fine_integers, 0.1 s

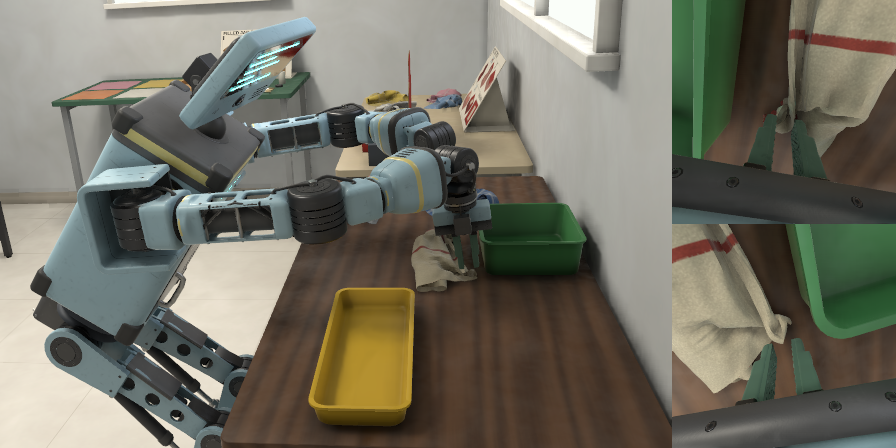R 689 -90 48, 14 1 -99, 99 -3 14, 18. L 655 107 46, 14 1 -99, -99 -3 -14, 18. Base. Camera 609 -1431 645, -13 93 -35, 99 11 -6
68950,-8950,4755,21926,21191,1600,1814,65531,10729,4575,-21767,21155,-1481,1803,0,0,0

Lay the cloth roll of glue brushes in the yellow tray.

67697,-9405,7956,21979,21239,1519,1814,64782,11122,7776,-21718,21294,-1385,1803,-22,0,0
